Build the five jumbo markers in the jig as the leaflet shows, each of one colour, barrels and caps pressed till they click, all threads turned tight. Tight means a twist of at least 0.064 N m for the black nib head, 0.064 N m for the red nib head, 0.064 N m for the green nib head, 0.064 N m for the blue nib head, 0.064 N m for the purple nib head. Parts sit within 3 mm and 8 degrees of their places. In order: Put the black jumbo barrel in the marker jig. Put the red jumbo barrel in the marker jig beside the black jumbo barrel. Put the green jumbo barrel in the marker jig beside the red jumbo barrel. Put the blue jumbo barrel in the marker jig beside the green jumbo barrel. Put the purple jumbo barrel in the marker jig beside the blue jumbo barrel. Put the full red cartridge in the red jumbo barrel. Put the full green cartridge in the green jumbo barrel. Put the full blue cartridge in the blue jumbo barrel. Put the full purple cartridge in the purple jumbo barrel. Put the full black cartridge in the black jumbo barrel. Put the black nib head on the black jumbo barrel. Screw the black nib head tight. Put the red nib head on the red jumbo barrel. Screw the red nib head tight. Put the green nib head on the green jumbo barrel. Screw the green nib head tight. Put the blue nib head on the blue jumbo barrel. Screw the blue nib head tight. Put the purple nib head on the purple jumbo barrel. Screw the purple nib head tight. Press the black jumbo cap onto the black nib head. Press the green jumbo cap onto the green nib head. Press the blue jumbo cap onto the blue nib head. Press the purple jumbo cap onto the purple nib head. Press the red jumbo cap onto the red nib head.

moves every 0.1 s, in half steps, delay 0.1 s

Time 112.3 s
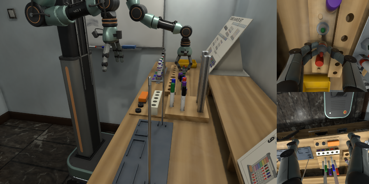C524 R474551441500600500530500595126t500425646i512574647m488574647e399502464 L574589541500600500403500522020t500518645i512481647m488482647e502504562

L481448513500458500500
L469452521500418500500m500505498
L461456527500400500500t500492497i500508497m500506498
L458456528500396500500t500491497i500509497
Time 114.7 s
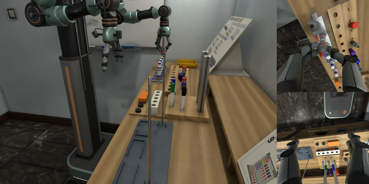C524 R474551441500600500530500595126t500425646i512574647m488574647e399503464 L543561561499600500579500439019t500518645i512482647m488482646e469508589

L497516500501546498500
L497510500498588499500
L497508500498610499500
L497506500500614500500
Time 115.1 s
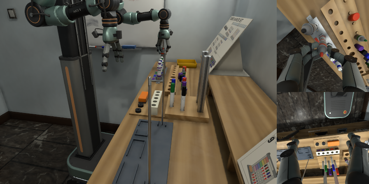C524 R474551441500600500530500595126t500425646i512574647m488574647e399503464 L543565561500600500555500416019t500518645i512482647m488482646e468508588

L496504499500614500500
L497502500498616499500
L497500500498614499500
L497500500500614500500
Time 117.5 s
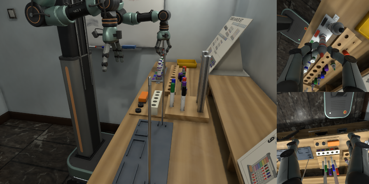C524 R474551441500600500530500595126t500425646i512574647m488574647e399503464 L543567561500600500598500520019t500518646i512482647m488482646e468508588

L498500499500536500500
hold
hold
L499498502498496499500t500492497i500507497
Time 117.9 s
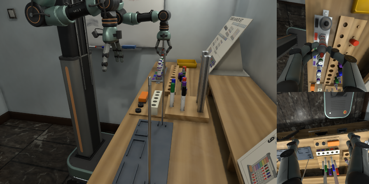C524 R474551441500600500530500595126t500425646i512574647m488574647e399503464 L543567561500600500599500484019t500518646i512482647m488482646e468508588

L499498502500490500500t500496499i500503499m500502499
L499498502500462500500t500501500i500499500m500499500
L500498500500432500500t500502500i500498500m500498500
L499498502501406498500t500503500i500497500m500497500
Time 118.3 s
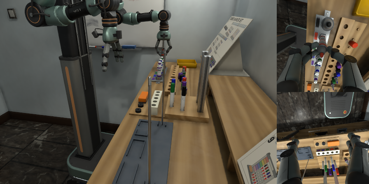C524 R474551441500600500530500595126t500425646i512574647m488574647e399503464 L543567561500600500600500497021t500519646i512481647m488481646e468508588

L499498502501394498500t500504500i500496500m500496500
L497498500500388500500
L497498500500386500500m500499500
L497498500500386500500
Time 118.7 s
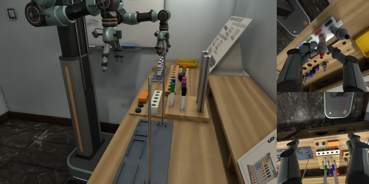C524 R474551441500600500530500595126t500425646i512574647m488574647e399503464 L543567561500600500575500566028t500523646i512477647m488478646e468508588

L497498500500384500500
L497498500500386500500
L497500500500386500500
L497500500500384500500
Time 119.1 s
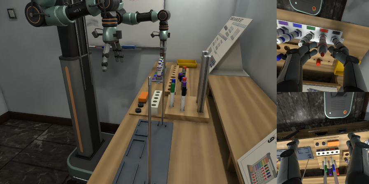C524 R474551441500600500530500595126t500425646i512574647m488574647e399503464 L542567561500600500501500600030t500524646i512477647m488477646e468508588

L498498499500386500500
L498498499500386500500
L498498499500388500500
L498498499500388500500
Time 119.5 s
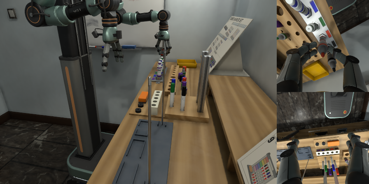C524 R474551441500600500530500595126t500425646i512574647m488574647e399503464 L542567561500600500424500565030t500524646i512477647m488477646e468508588

L498498499500384500500
L498498499500384500500
L498500499500386500500
L498500499500388500500
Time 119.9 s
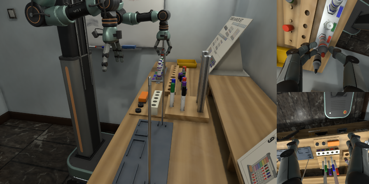C524 R474551441500600500530500595126t500425646i512574647m488574647e399503464 L542567561500600500401500486030t500524646i512477647m488477646e468508588

L498498499500386500500
L498498499500386500500
L500498500500386500500
L500498500500384500500
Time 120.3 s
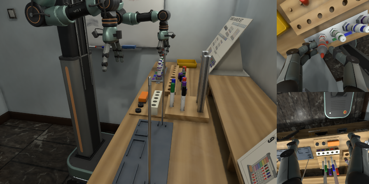C524 R474551441500600500530500595126t500425646i512574647m488574647e399503464 L542567560500600500444500417030t500524646i512477647m488477646e468508588

L500498500501386498500
L500498500503386500500
L500498500500384500500
L500498500500388500500
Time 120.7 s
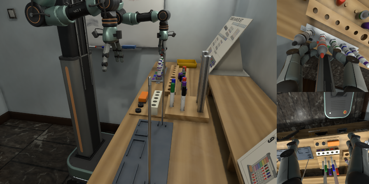C524 R474551441500600500530500595126t500425646i512574647m488574647e399503464 L542567560500600500525500403030t500524646i512477647m488477646e468508588

L499500502500424500500
L500500500500470500500
L497498500500494500500
hold
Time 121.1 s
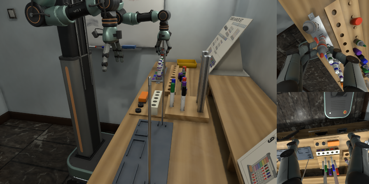C524 R474551441500600500530500595126t500425646i512574647m488574647e399503464 L543567561500600500572500431030t500524646i512477647m488477646e468508588

Lt500497500i500503500m500502500
L500500500500502500500t500494500i500506500m500505500
L500500500500506500500
L498498499500532500500t500494500i500506500m500505500
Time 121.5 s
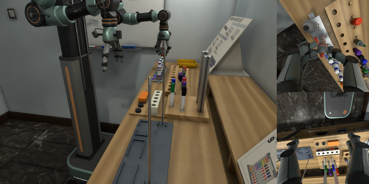C524 R474551441500600500530500595126t500425646i512574647m488574647e399503464 L543567561500600500572500431025t500521646i512479647m488479646e468508588

L497498500500564500500t500499500i500506500m500499500
L497498500500590500500t500496499i500503499m500502500
L497500500500604500500t500493497i500504498m500505498
L497500500498612499500t500490496i500505497m500507498
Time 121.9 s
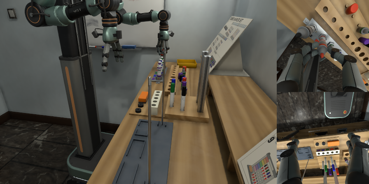C524 R474551441500600500530500595126t500425646i512574647m488574647e399503464 L542567561500600500538500408021t500520646i512482648m488480647e468508588

L497500500498616499500t500490496i500506497
L497498500500614500500
L497498500500616500500
L499498502500612500500
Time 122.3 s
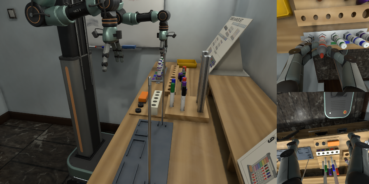C524 R474551441500600500530500595126t500425646i512574647m488574647e399503464 L542567560500600500456500410019t500518646i512482646m488481646e467508588

L499498502500612500500
L499498502500616500500
L499498502498616499500
L500498500498612499500
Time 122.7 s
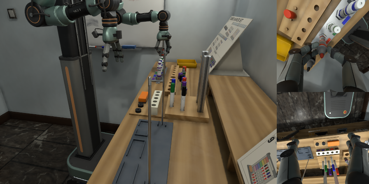C524 R474551441500600500530500595126t500425646i512574647m488574647e399503464 L542567561500600500403500474019t500518646i512482646m488481646e467508588

L500498500500612500500
L500500500500614500500
L500500500500614500500
L499498502500614500500
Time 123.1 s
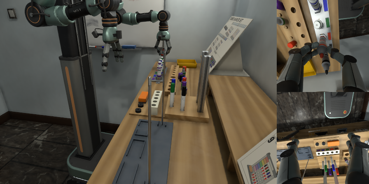C524 R474551441500600500530500595126t500425646i512574647m488574647e399503464 L542567561500600500416500555019t500518645i512482646m488481646e467508588

L499498502500614500500
L500500500500614500500
L500500500500616500500
L498500499500614500500
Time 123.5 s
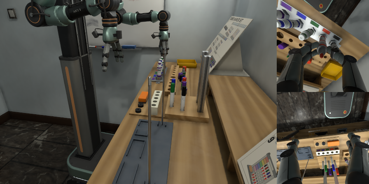C524 R474551441500600500530500595126t500425646i512574647m488574647e399503464 L542568561500600500485500599019t500518645i512482646m488481646e468508589

L498500499500614500500
L498500499500616500500
L498500499500614500500
L498500499500616500500
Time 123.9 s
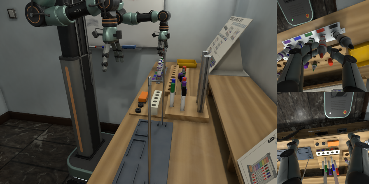C524 R474551441500600500530500595126t500425646i512574647m488574647e399503464 L543568561500600500564500576019t500518645i512482646m488481646e468508588

L498500499500614500500
L498500499500612500500
L497500500500586500500
L497500500500540500500
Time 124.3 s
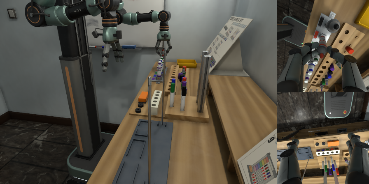C524 R474551441500600500530500595126t500425646i512574647m488574647e399503464 L543568561500600500600500502019t500518645i512482646m488481646e468508588

hold
hold
L497498500t500494498i500504499m500505498
L497496500500490500500t500498500i500501500m500501500
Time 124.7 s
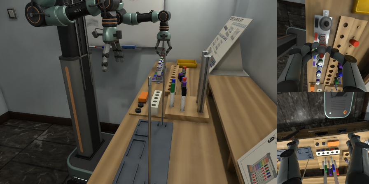C524 R474551441500600500530500595126t500425646i512574647m488574647e399503464 L543568561500600500599500485019t500518645i512482646m488481646e468508588

L499496502500462500500t500501500i500499500m500499500
L499496502500432500500t500502500i500498500m500498500
L499498502501408498500t500503500i500496500m500497500
L499498502501394498500t500503500m500497500
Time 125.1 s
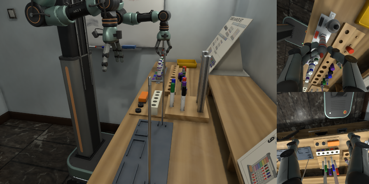C524 R474551441500600500530500595126t500425646i512574647m488574647e399503464 L543567561500600500598500521023t500520646i512480647m488479647e468508588

L498498499500388500500m500497500
L498498499500384500500t500502500m500499500
L499498502500384500500
L499498502500388500500
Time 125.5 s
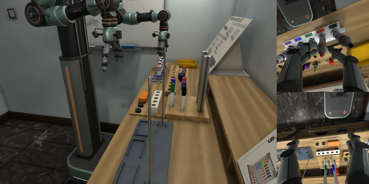C524 R474551441500600500530500595126t500425646i512574647m488574647e399503464 L543567561500600500550500586029t500523646i512478647m488477647e468508588

L497498500500386500500
L497498500500386500500t500501500
L497498500500388500500
L497498500500386500500
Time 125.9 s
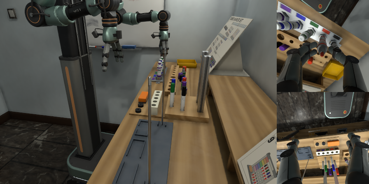C524 R474551441500600500530500595126t500425646i512574647m488574647e399503464 L542567561500600500469500595029t500524646i512478647m488477647e468508588

L498500499500384500500
L498500499500386500500
L498498499500388500500
L498498499500384500500
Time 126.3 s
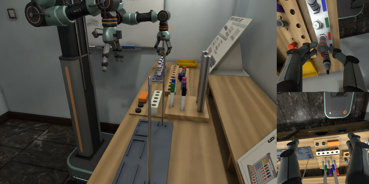C524 R474551441500600500530500595126t500425646i512574647m488574647e399503464 L542567561500600500408500539030t500524646i512478647m488477647e468508588

L498498499500386500500
L498498499500386500500
L498498499500384500500
L498498499500386500500
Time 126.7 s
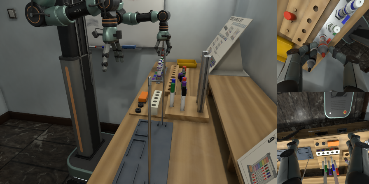C524 R474551441500600500530500595126t500425646i512574647m488574647e399503464 L542567561500600500410500457030t500524646i512478647m488477647e467508588

L498498499500386500500
L498498499500386500500
L500498500500386500500
L500498500500386500500
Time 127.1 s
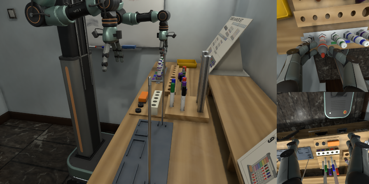C524 R474551441500600500530500595126t500425646i512574647m488574647e399503464 L542567560500600500472500404030t500524646i512478647m488477647e467508588

L500500500500384500500
L500500500500386500500
L500498500500390500500
L500498500500422500500
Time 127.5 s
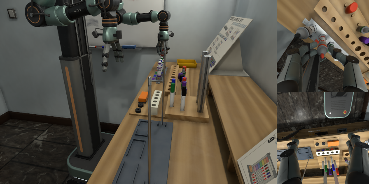C524 R474551441500600500530500595126t500425646i512574647m488574647e399503464 L543567560500600500554500416030t500524646i512478647m488477647e468508588

L500498500500468500500
hold
hold
L497498500500502500500t500496500i500503500m500503500
L497498500500510500500t500494500i500505500m500505500
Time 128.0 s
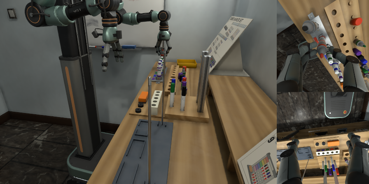C524 R474551441500600500530500595126t500425646i512574647m488574647e399503464 L543567560500600500572500431030t500524646i512478647m488477647e468508588

L497500500500538500500t500494500i500505500m500505500
L497500500500568500500t500494500i500505500m500506500
L497500500500594500500t500499499i500505500m500501500
L497500500500606500500t500497499i500501500m500502500
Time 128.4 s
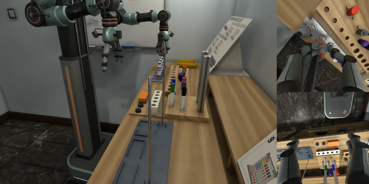C524 R474551441500600500530500595126t500425646i512574647m488574647e399503464 L543567560500600500544500410021t500519647i512482647m488481647e468508588

L497500500500614500500t500493497i500503498m500504498
L497500500500614500500t500489497i500504498m500506498
L497500500500614500500t500488496i500506498m500507498
L497498500500614500500m500507498
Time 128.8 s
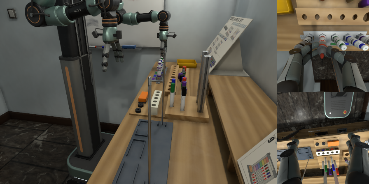C524 R474551441500600500530500595126t500425646i512574647m488574647e399503464 L542568560500600500462500407019t500518646i512483646m488481647e468508588

L499498502498614499500t500490496
L499500502498616499500i500507498
L499500502500614500500
L499498502500616500500
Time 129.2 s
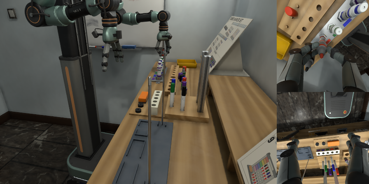C524 R474551441500600500530500595126t500425646i512574647m488574647e399503464 L542568561500600500406500467019t500518646i512483647m488481647e467508588

L499498502500614500500
L500500500500614500500
L500500500500616500500
L500500500500614500500
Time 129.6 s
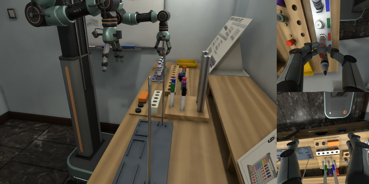C524 R474551441500600500530500595126t500425646i512574647m488574647e399503464 L542568561500600500413500549019t500518646i512483647m488481647e467508588

L499500502500616500500
L500500500500614500500
L500500500500612500500
L500500500500612500500
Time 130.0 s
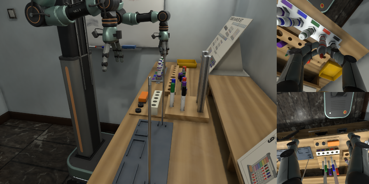C524 R474551441500600500530500595126t500425646i512574647m488574647e399503464 L542568561500600500480500598019t500518646i512483647m488481647e467508588

L500500500500614500500
L500500500500614500500
L498500499500616500500
L498500499500614500500
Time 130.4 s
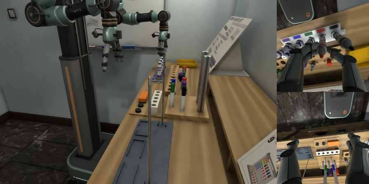C524 R474551441500600500530500595126t500425646i512574647m488574647e399503464 L543568561500600500560500580019t500518646i512483647m488481647e468508588

L498500499500614500500
L498500499500614500500
L498500499500612500500t500491497m500508497
L498500499500576500500
